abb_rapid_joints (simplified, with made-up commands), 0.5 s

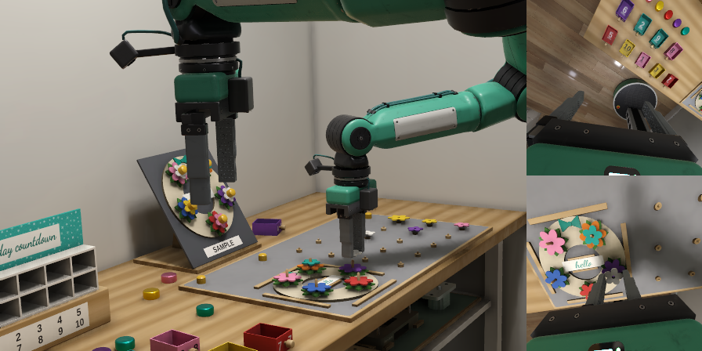R joints -6 29 -28 103 22 -84 55, 372 -251 65, 0 0 -100, -40 -92 0, 32. L joints 30 63 -44 116 64 -91 43, 467 363 310, 0 0 -100, 0 -100 0, 110. Torso joints 945. Base. Camera 236 1246 483, 19 -96 -18, -98 -19 -4
T_ROB_R: MoveAbsJ [-5.7,28.7,-28.1,103.4,22.1,-84.2,54.6], v10, fine, tool0;
T_ROB_R: g_MoveTo 31.7;
T_ROB_L: MoveAbsJ [30.0,62.9,-44.3,116.1,64.4,-90.7,42.7], v10, fine, tool0;
T_ROB_L: g_MoveTo 110.0;
Set_torso [945.1];
Set_base [0.0,0.0,0.0];

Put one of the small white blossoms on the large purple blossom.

T_ROB_R: MoveAbsJ [-5.7,28.5,-28.2,102.7,22.0,-83.7,54.5], v10, fine, tool0;
T_ROB_R: g_MoveTo 27.8;
Set_base [0.1,0.1,0.0];
